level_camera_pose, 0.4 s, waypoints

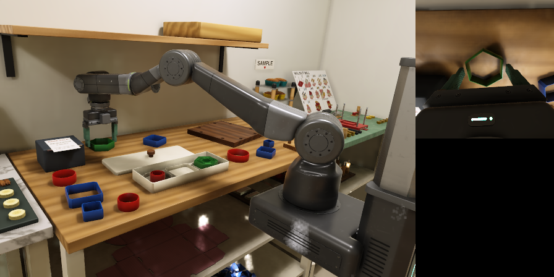R -380 383 1107, 0 100 0, 70 0 72, 96. Base. Camera 1270, 2 30 95, 100 -6 0
R405596527500600500570500572096 B500500500

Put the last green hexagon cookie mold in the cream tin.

R405596527500600500570500572078
